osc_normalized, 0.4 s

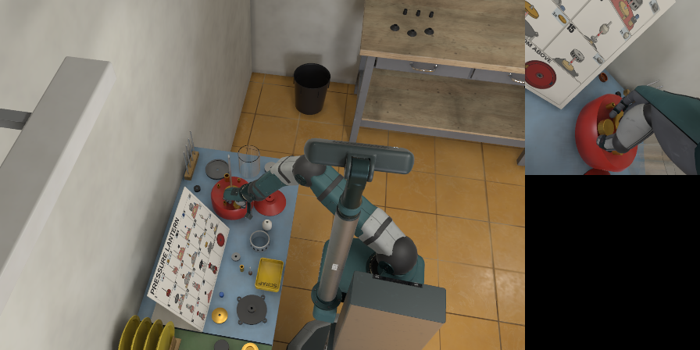R 354 562 90, 21 -4 -98, 21 98 0, 25, tips 15 19 124, 15 74 125, 6 44 74. Base. Camera -653 230 1763, 57 13 -81, 21 -98 0

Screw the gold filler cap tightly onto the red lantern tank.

[-0.001, -0.014, -0.003, -0.027, -0.244, 0.287, 0.47, 0.000, 0.000, 0.000, 0.000, 0.000, 0.000, 0.000, 0.000, 0.000, 0.000, 0.000, 0.000]
